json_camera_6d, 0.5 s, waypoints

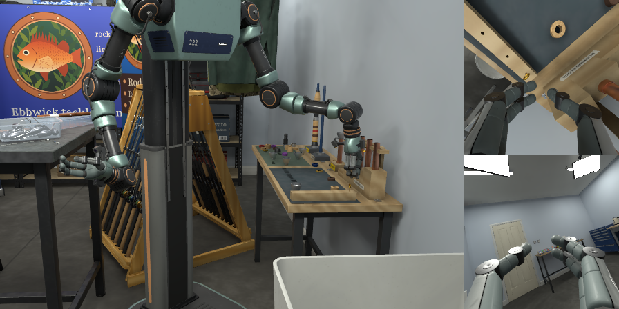R -442 19 1101, -34 -26 -90, -93 20 30, 31, tips 0 -25 145, 12 23 147, -12 23 147. L 465 70 1505, 18 94 30, 63 -34 70, 17, tips 0 18 145, 12 -16 146, -12 -16 146. Base. Camera 496, 1 -97 -22
{"right": {"position": [-0.442, 0.019, 1.101], "rotation": [-0.102, -0.944, 0.315, -0.934, 0.200, 0.296], "gripper": 0.031, "thumb": [0.000, -0.025, 0.145], "index": [0.012, 0.023, 0.147], "middle": [-0.012, 0.023, 0.147]}, "left": {"position": [0.465, 0.070, 1.505], "rotation": [-0.760, -0.062, 0.647, 0.625, -0.342, 0.702], "gripper": 0.017, "thumb": [0.000, 0.018, 0.145], "index": [0.012, -0.016, 0.146], "middle": [-0.012, -0.016, 0.146]}, "base": [0.000, 0.000, 0.000]}

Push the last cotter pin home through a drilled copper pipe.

{"right": {"position": [-0.442, 0.019, 1.101], "rotation": [-0.103, -0.943, 0.316, -0.934, 0.201, 0.296], "gripper": 0.031, "thumb": [0.000, -0.025, 0.145], "index": [0.012, 0.024, 0.147], "middle": [-0.012, 0.023, 0.147]}, "left": {"position": [0.449, 0.085, 1.494], "rotation": [-0.833, -0.154, 0.531, 0.541, -0.026, 0.841], "gripper": 0.016, "thumb": [0.000, 0.018, 0.145], "index": [0.012, -0.016, 0.146], "middle": [-0.012, -0.016, 0.146]}, "base": [0.000, 0.000, 0.000]}
